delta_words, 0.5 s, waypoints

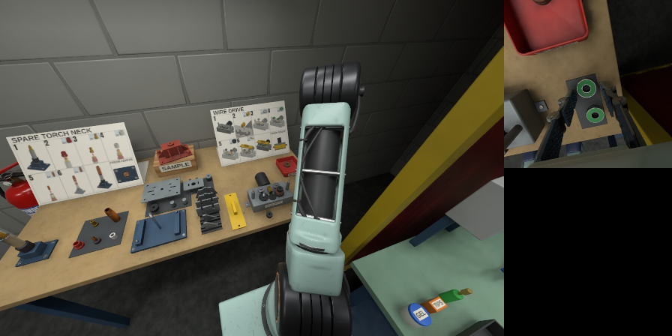R 273 597 548, 0 100 0, 95 0 31, 49. Base. Camera 1477, 0 67 74, 100 0 0

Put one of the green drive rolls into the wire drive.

R right 0 tipaway 0 close 48 B500500500
